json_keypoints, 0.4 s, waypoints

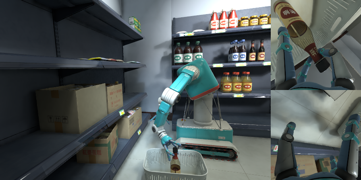R 390 136 262, 11 35 -93, 28 89 37, 126, tips 0 -73 123, 95 0 110, 0 72 123, -95 0 110. L 228 563 213, -61 57 -55, -68 -73 0, 20, tips 0 16 123, 88 0 115, 0 -17 122, -88 0 116. Camera 176 1565 772, 29 -95 -13, -96 -29 -4
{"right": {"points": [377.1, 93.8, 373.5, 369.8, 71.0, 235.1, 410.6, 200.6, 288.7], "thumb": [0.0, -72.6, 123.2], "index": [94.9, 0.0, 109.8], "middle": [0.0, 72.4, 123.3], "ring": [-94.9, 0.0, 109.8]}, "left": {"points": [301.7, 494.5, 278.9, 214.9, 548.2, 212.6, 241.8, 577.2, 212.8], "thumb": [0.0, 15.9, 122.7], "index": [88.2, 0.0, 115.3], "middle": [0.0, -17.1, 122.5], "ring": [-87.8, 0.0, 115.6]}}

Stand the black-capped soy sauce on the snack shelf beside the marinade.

{"right": {"thumb": [0.0, -72.5, 123.2], "index": [96.6, 0.0, 108.7], "ring": [-96.6, 0.0, 108.7]}, "left": {"points": [301.6, 495.4, 323.4, 220.4, 555.0, 257.1, 237.5, 573.2, 257.1], "thumb": [0.0, 0.8, 114.5], "index": [85.2, 0.0, 117.3], "middle": [0.0, 3.8, 111.0], "ring": [-82.3, 0.0, 119.5]}}
